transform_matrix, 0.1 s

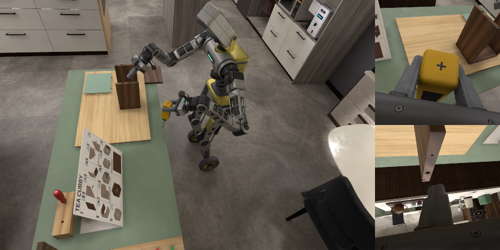R 629 8 1150, 72 19 -67, -26 97 0, 0. L 483 320 1178, 73 -50 -47, -57 -82 0, 42. Base. Camera 709 1097 2019, -27 -58 -77, -95 30 11
right matrix: -0.645 -0.255 0.720 0.629 -0.169 0.967 0.191 0.008 -0.745 0.001 -0.667 1.150; gripper: 0.000
left matrix: 0.382 -0.572 0.726 0.483 -0.269 -0.820 -0.505 0.320 0.884 -0.002 -0.468 1.178; gripper: 0.042
base: 0.000 0.000 0.000

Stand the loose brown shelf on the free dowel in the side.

right matrix: -0.645 -0.255 0.720 0.579 -0.169 0.967 0.191 0.012 -0.745 0.001 -0.667 1.151; gripper: 0.015
left matrix: 0.381 -0.572 0.726 0.483 -0.269 -0.820 -0.505 0.320 0.885 -0.003 -0.466 1.179; gripper: 0.032
